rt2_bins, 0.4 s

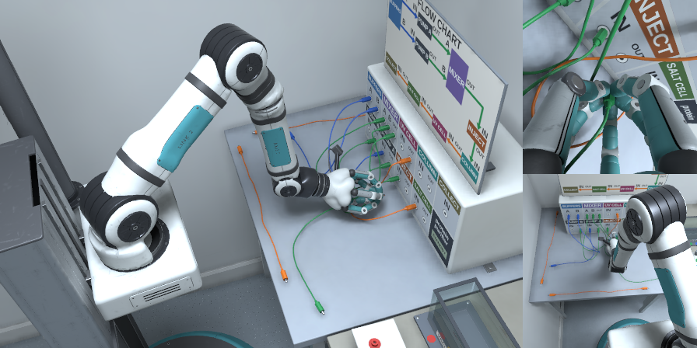R 651 79 60, 87 -18 -45, -18 -98 6, 6, tips 0 -12 144, 11 -4 143, 6 9 143, -6 9 143, -11 -4 144. Camera 163 -771 1170, 16 68 -72, 94 -33 -10

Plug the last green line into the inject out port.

0 151 124 122 168 88 119 255 128 126 130 132 127 131 130 130 131 126 131 131 125 127 131
